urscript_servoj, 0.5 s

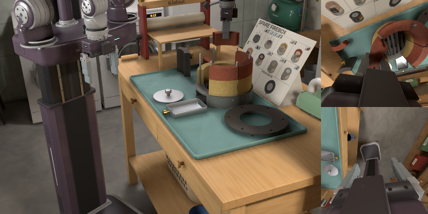R joints -13 -2 38 116 0 28 13, 327 -124 304, 0 0 -100, 0 -100 0, 94. L joints 60 38 17 86 0 40 -24, 282 578 261, 0 0 -100, 59 -81 0, 31. Torso joints 919. Base. Camera 1361 -828 792, -66 61 -45, 69 72 -4
servoj([-0.2313, -0.0420, 0.6702, 2.0209, -0.0004, 0.4937, 0.2316]) # right
rq_move(0) # right
servoj([1.0533, 0.6549, 0.2979, 1.4973, 0.0046, 0.6895, -0.4258]) # left
rq_move(172) # left
set_torso([0.919])
set_base([0.000, 0.000, 0.0000])

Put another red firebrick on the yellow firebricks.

servoj([1.0475, 0.7059, 0.3252, 1.4813, -0.0059, 0.6232, -0.4211]) # left
rq_move(254) # left
set_base([0.000, 0.000, 0.0004])
